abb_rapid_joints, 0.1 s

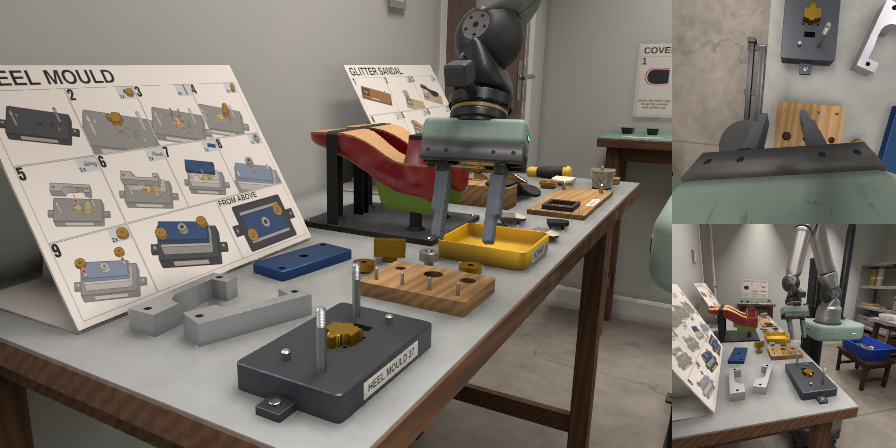R joints 93 19 34 139 38 20 75, 285 -276 887, 41 6 -91, 15 -99 0, 44. Torso joints 497. Camera 919 -36 1060, -82 -52 -24, -54 84 -1
MoveAbsJ [92.9,19.3,33.8,139.0,37.8,20.1,74.8], vmax, fine, tool0;
g_MoveTo 44.3;
Set_torso [497.4];

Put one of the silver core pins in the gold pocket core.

MoveAbsJ [92.4,20.1,33.7,138.9,37.9,19.3,74.8], vmax, fine, tool0;
